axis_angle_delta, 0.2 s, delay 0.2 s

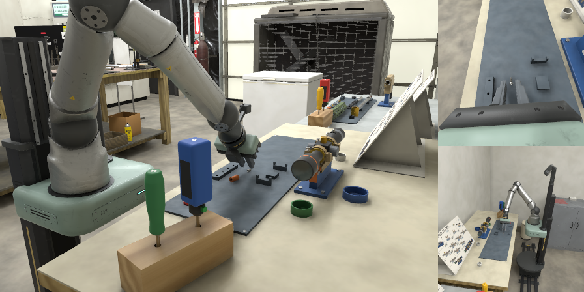R 376 303 34, -3 66 -75, 100 4 0, 19. Base. Camera 791 -551 378, -49 82 -30, 86 51 -2

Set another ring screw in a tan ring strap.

position: -0.1 1.0 -1.6; rotation: -0.56 -0.72 -0.41 0.2
